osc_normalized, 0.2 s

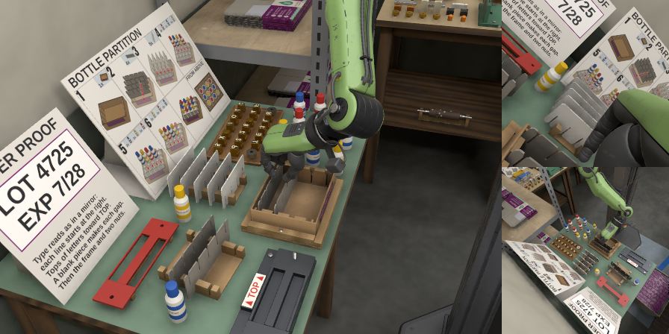R 125 -522 95, -20 -18 -96, 5 -98 17, 4, tips 15 33 124, 16 60 126, 7 43 74, -10 40 66. Base. Camera 794 -244 688, -70 -35 -62, -41 91 -5

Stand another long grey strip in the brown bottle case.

[0.220, -0.100, 0.075, -0.071, 0.020, -0.011, 0.91, 0.000, 0.000, 0.000, 0.000, 0.000, 0.000, 0.000, 0.000, 0.000, 0.000, 0.000, 0.000, 0.000, 0.000, 0.000]
